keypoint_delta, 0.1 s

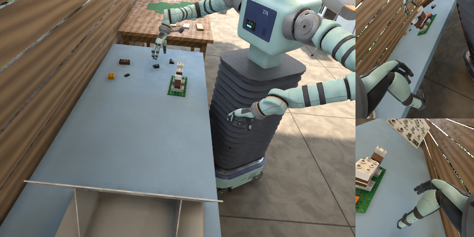R -47 572 1204, 0 100 0, -53 0 -85, 79, tips 13 -6 105, 18 85 106, 3 84 106. L 295 616 696, 0 100 0, 88 0 -47, 26, tips 14 -13 91, 13 -66 91, 5 -36 62. Base. Camera 1448, 6 65 76, 100 -9 0

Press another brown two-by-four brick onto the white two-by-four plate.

R468511518512500492486501512t500500500i500500500m500500500 L500500500504500497496500502t500500500i500500500m500500499 B500500500
